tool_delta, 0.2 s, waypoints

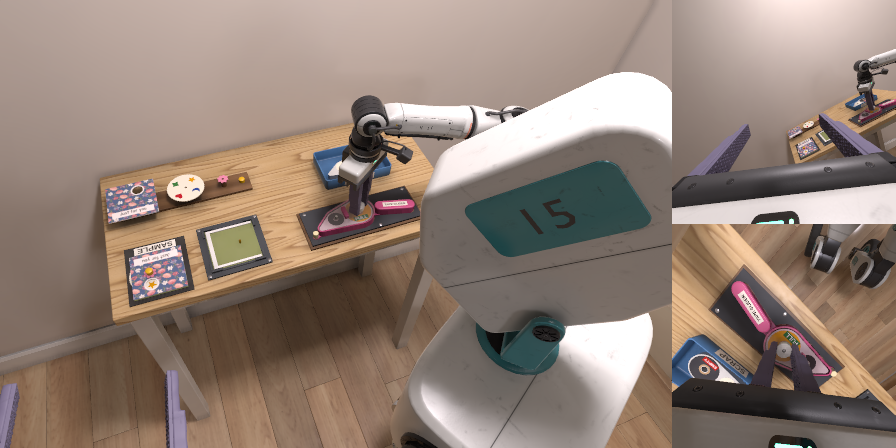R 85 818 704, 0 100 0, -55 0 -84, 25. L -216 464 149, -27 9 96, 92 33 23, 128. Base. Camera 1667, 3 78 62, 100 -4 0

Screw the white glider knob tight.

R500500500500500593475 L500500500 B500500500
